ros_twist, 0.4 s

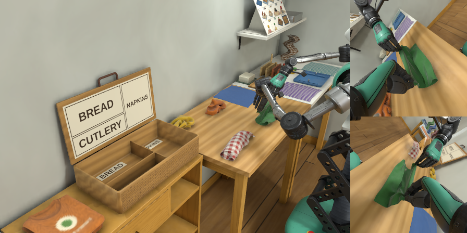R 497 -141 890, 22 0 -97, 4 100 1, 0, tips 15 49 123, 20 61 126, 4 59 125, -13 52 122, -28 55 110. L 494 62 889, 21 2 -98, -6 100 0, 0, tips 15 -39 125, 20 -51 126, 4 -47 126, -13 -47 122, -27 -49 109. Base. Camera -127 1665 1712, 53 -71 -46, -80 -60 0

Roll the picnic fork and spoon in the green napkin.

right_twist: {linear: {x: -0.077, y: -0.001, z: -0.014}, angular: {x: -0.01, y: -0.21, z: -0.06}}
right_gripper: {position: 0.000}
right_thumb: {thumb_x: 0.000, thumb_y: 0.000, thumb_z: 0.000}
right_index: {index_x: 0.000, index_y: 0.000, index_z: 0.000}
right_middle: {middle_x: 0.000, middle_y: 0.000, middle_z: 0.000}
right_ring: {ring_x: 0.000, ring_y: 0.000, ring_z: 0.000}
right_little: {little_x: 0.000, little_y: 0.000, little_z: 0.000}
left_twist: {linear: {x: -0.080, y: 0.000, z: -0.015}, angular: {x: 0.01, y: -0.20, z: 0.06}}
left_gripper: {position: 0.001}
left_thumb: {thumb_x: 0.000, thumb_y: 0.000, thumb_z: 0.000}
left_index: {index_x: 0.000, index_y: 0.000, index_z: 0.000}
left_middle: {middle_x: 0.000, middle_y: 0.000, middle_z: 0.000}
left_ring: {ring_x: 0.000, ring_y: 0.000, ring_z: 0.000}
left_little: {little_x: 0.000, little_y: 0.000, little_z: 0.000}
cmd_vel: {linear: {x: 0.000, y: 0.000}, angular: {z: 0.000}}
